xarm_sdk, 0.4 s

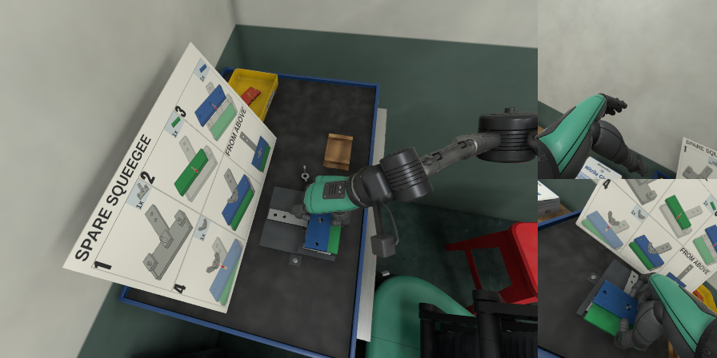R 506 -150 34, -1 3 -100, 100 0 -1, 25, tips 17 20 106, 17 74 107, 6 45 63, -10 43 56, -22 42 51. L 510 271 338, 77 -52 -36, -63 -65 -42, 96, tips 15 12 123, 21 -106 124, 4 -106 125, -13 -107 122, -28 -104 102. Camera 516 60 591, 18 -45 -88, -97 -24 -8
right.set_servo_cartesian([505.6, -149.9, 33.7, -179.4, -1.4, 90.0])
right.set_gripper_position(219)
right.move_thumb(16.6, 19.7, 106.5)
right.move_index(17.3, 73.8, 107.0)
right.move_middle(6.3, 45.2, 63.0)
right.move_ring(-10.1, 43.2, 55.6)
right.move_little(-22.0, 41.6, 50.6)
left.set_servo_cartesian([509.7, 271.2, 338.4, -130.7, -56.3, -88.4])
left.set_gripper_position(850)
left.move_thumb(15.0, 12.0, 123.1)
left.move_index(21.1, -105.6, 124.2)
left.move_middle(4.0, -106.2, 125.3)
left.move_ring(-12.6, -106.9, 121.5)
left.move_little(-28.1, -104.4, 102.2)

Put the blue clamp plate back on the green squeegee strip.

right.set_servo_cartesian([505.0, -150.1, 29.8, -179.5, -1.5, 90.0])
right.set_gripper_position(86)
right.move_thumb(16.9, 28.4, 104.6)
right.move_index(18.5, 64.9, 104.1)
right.move_middle(6.3, 44.4, 62.7)
right.move_ring(-10.3, 43.5, 55.4)
right.move_little(-21.3, 41.7, 51.4)
left.set_servo_cartesian([509.4, 271.1, 338.5, -130.6, -56.3, -88.4])
